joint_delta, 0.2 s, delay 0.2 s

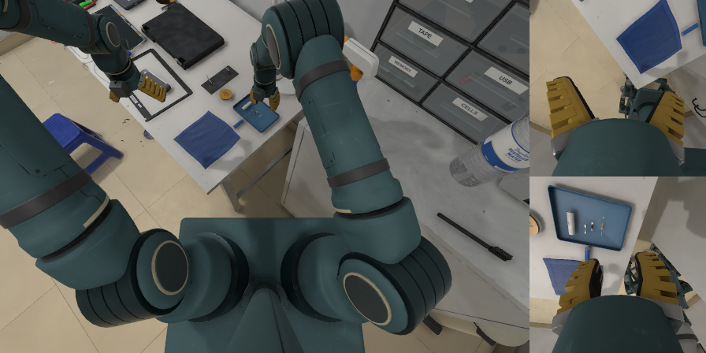R joints -28 74 -25 77 8 38 37, 614 0 145, 0 0 -100, -41 -91 0, 46. L joints 12 32 -8 105 -24 39 0, 516 345 286, 0 0 -100, 0 -100 0, 87. Torso joints 110. Camera 66 0 841, 36 0 -93, 0 -100 0

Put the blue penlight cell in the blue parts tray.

R452630474366568530703485 L500500500500500500500501
